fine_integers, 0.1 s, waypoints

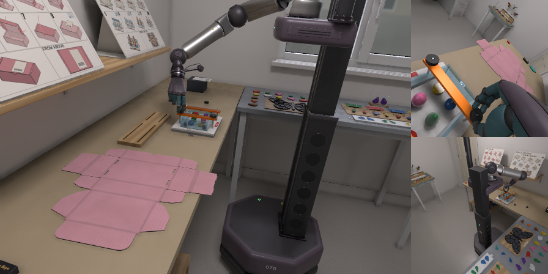R 509 105 865, 0 0 -100, -29 96 0, 17, tips 9 31 123, 25 62 124, 5 63 124, -10 41 58, -22 41 52. Base. Camera 188 1274 1294, 15 -90 -42, -98 -20 7
50908,10517,86468,4671,-31058,-29,1660,901,3058,12343,2487,6151,12435,539,6285,12446,-960,4060,5765,-2157,4113,5241,0,0,0

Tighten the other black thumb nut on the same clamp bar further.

50916,10598,86466,3248,-31215,-33,249,2172,6399,10864,2124,4726,11856,513,4668,11679,-1022,4347,5545,-2136,4136,5174,0,-71,-1
